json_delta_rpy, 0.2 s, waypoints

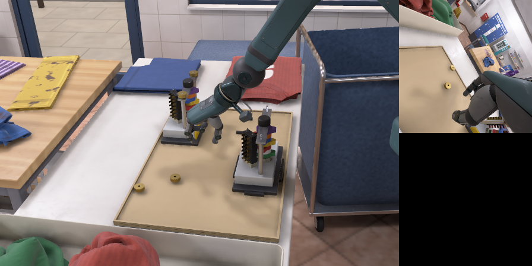R 433 -426 127, -12 -21 -97, 85 -52 1, 26, tips 15 18 124, 15 75 125, 7 43 74. Base. Camera 932 547 805, -38 -77 -52, -88 48 -5

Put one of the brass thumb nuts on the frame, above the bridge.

{"arm": {"position": {"x": 47.9, "y": -14.9, "z": -38.8}, "rotation": {"roll": -4.3, "pitch": 2.7, "yaw": 8.3}, "thumb": {"thumb_x": 0.0, "thumb_y": -0.1, "thumb_z": 0.0}, "index": {"index_x": -0.2, "index_y": 1.1, "index_z": -0.1}, "middle": {"middle_x": 0.0, "middle_y": 0.0, "middle_z": -0.5}}, "base": {"forward": -0.1, "left": 0.0, "turn_left": 0.0}}
